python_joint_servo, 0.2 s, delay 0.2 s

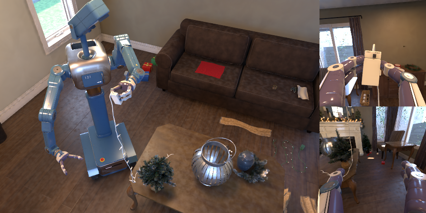R joints 68 25 65 122 -87 -83, 570 -297 805, 81 56 -16, 57 -82 3, 126, tips 0 -75 146, 12 74 147, -12 74 147. L joints 151 0 74 -67 49 147, 764 62 1537, 70 -70 12, -69 -72 -12, 31, tips 0 23 145, 12 -25 146, -12 -27 146. Torso joints 834. Camera 1674 -82 2342, -66 28 -70, 37 93 2
right.servo_j([1.187, 0.434, 1.133, 2.125, -1.518, -1.453])
right.gripper.move(0.126)
right.move_thumb(0.000, -0.075, 0.146)
right.move_index(0.012, 0.074, 0.147)
right.move_middle(-0.012, 0.074, 0.147)
left.servo_j([2.631, 0.001, 1.289, -1.176, 0.860, 2.574])
left.gripper.move(0.031)
left.move_thumb(0.000, 0.023, 0.145)
left.move_index(0.012, -0.025, 0.146)
left.move_middle(-0.012, -0.027, 0.146)
torso.move(0.834)

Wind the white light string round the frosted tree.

right.servo_j([1.188, 0.434, 1.135, 2.124, -1.518, -1.454])
left.servo_j([2.764, 0.136, 1.430, -1.286, 1.155, 2.614])
left.gripper.move(0.017)
left.move_thumb(0.000, 0.003, 0.138)
left.move_index(0.012, -0.002, 0.137)
left.move_middle(-0.012, -0.016, 0.143)
